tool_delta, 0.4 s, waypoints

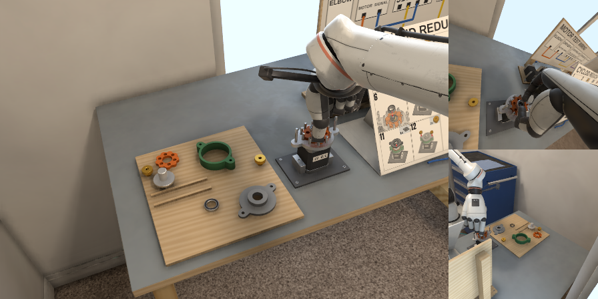R 166 528 628, 0 100 1, 28 -1 96, 5, tips 25 47 155, 25 84 157, 9 63 90, -14 61 80, -32 59 73. Camera 635, -5 67 74, 100 7 0

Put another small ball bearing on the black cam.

R499500502500500500495t501507497i501494498m500500500r500500500l501500501
